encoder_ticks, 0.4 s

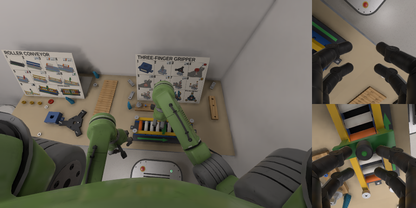R joints -35 -35 77 67 57 -142 -74, 355 0 139, -2 0 -100, -97 25 2, 33, tips 18 -24 147, 18 25 146, -18 23 146, -18 -24 146. L joints -7 -61 45 130 62 -150 18, 215 181 149, 1 0 -100, -63 78 -1, 33, tips 18 24 147, 18 -25 147, -18 -24 147, -18 24 146. Torso joints 757. Base. Camera 95 6 805, 47 4 -88, 8 -100 0
1651,1647,2929,2809,2694,428,1202,33,18,-24,147,18,25,146,-18,23,146,-18,-24,146,1968,1349,2563,3527,2750,345,2250,33,18,24,147,18,-25,147,-18,-24,147,-18,24,146,757,0,0,2048

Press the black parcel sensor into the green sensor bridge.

1664,1554,3057,2810,2753,355,1283,33,18,-24,147,18,25,146,-18,24,146,-18,-23,147,1967,1349,2562,3527,2750,346,2251,33,18,24,147,18,-24,147,-18,-24,147,-18,24,146,757,0,0,2048
